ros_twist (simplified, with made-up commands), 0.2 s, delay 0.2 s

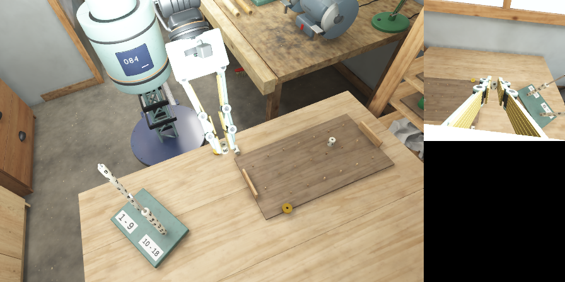R 750 144 293, 66 -3 -75, -6 -100 -2, 18. Camera 1100 46 805, -57 12 -81, 36 93 -12

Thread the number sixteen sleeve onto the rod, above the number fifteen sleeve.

twist: {linear: {x: 0.041, y: -0.218, z: 0.083}, angular: {x: 0.02, y: -0.02, z: -0.37}}
gripper: {position: 0.000}
